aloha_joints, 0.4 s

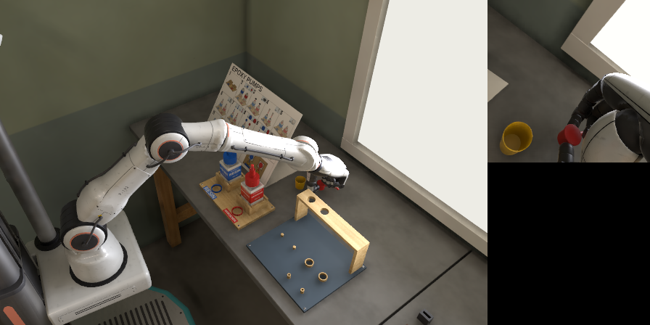R joints 9 41 77 18 31 -45, 832 -57 849, 3 1 -100, 99 16 3, 9, tips 24 44 153, 25 87 156, 9 62 97, -14 57 87, -30 56 78. Torso joints 434. Base. Camera 125 -864 1942, 33 66 -68, 89 -45 -1
[0.157, 0.716, 1.343, 0.306, 0.545, -0.789, 0.07, 0.024, 0.044, 0.153, 0.025, 0.087, 0.156, 0.009, 0.062, 0.097, -0.014, 0.057, 0.087, -0.030, 0.056, 0.078, 0.434, 0.000, 0.000, 0.000]

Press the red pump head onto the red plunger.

[0.121, 0.513, 1.473, -0.115, 0.554, -0.182, 0.00, 0.026, 0.058, 0.148, 0.027, 0.073, 0.149, 0.009, 0.062, 0.091, -0.015, 0.058, 0.081, -0.030, 0.058, 0.073, 0.434, 0.000, 0.000, 0.000]
